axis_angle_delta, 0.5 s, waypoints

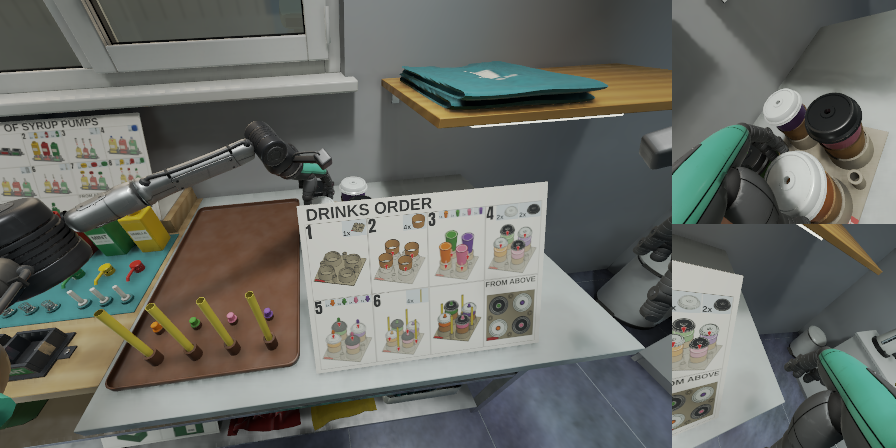R 426 -284 235, 0 0 -100, 89 -46 0, 96, tips 15 -12 123, 21 106 124, 4 106 125, -13 107 122, -28 104 102. L 613 209 137, 1 -6 -100, -98 20 -2, 72, tips 15 -4 124, 24 -91 125, 6 -91 125, -10 -43 57, -22 -41 52. Base. Camera 151 24 485, 73 23 -64, 27 -96 -4

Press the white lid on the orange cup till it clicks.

right position: 0.0 0.0 0.0
left position: -0.1 0.0 5.5; rotation: 0.87 -0.50 -0.02 0.7; gripper: 5.7; thumb: 0.0 -0.7 0.0; index: 0.0 0.3 0.0; middle: 0.0 0.3 0.0; ring: 0.0 0.0 0.0; little: 0.0 0.0 0.0
